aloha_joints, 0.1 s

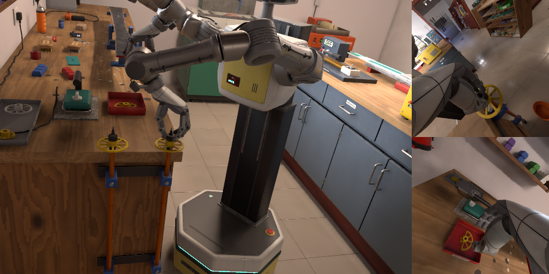R joints 101 84 -72 136 -96 103 -70, 429 -280 1056, 0 0 -100, 76 -65 0, 40, tips 14 22 134, 24 78 136, 7 79 136, -11 79 132. L joints 108 27 -111 64 -58 106 -6, 598 71 952, 0 0 -100, 61 -79 0, 18, tips 16 -33 134, 25 -67 135, 6 -69 135, -11 -63 132. Torso joints 634. Base. Camera 1332 740 1450, -72 -53 -44, -64 76 14
[1.886, 0.468, -1.941, 1.119, -1.011, 1.848, -0.101, 0.18, 0.016, -0.033, 0.134, 0.025, -0.067, 0.135, 0.006, -0.069, 0.135, -0.011, -0.063, 0.132, 1.761, 1.474, -1.257, 2.376, -1.671, 1.804, -1.224, 0.38, 0.014, 0.022, 0.134, 0.024, 0.078, 0.136, 0.007, 0.079, 0.136, -0.011, 0.079, 0.132, 0.634, 0.000, 0.000, 0.000]

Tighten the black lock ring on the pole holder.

[1.959, 0.485, -1.940, 1.297, -1.215, 1.747, -0.418, 0.03, 0.016, -0.047, 0.130, 0.024, -0.059, 0.133, 0.006, -0.065, 0.134, -0.011, -0.063, 0.132, 1.763, 1.474, -1.256, 2.377, -1.669, 1.805, -1.224, 0.38, 0.014, 0.023, 0.134, 0.024, 0.078, 0.136, 0.007, 0.079, 0.136, -0.011, 0.079, 0.132, 0.633, 0.000, 0.000, 0.000]
